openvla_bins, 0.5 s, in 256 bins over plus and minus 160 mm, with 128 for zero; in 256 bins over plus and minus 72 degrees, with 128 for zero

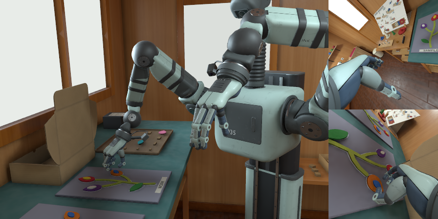R -186 225 1140, 1 98 20, -76 14 -64, 16, tips 14 19 91, 15 58 92, 5 37 60, -8 34 54. L 93 54 609, 3 98 21, 72 -17 67, 81, tips 13 10 103, 18 -89 104, 3 -89 105, -11 -90 102. Base. Camera 475, -3 -98 -21

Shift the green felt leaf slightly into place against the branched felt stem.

125 71 115 128 128 128 108 127 122 129 127 135 129 128 128 129 128 128 129 128 128 128 128 128 128 255 128 128 128 128 128 128 128 128 128 128 128 128 128 128 128
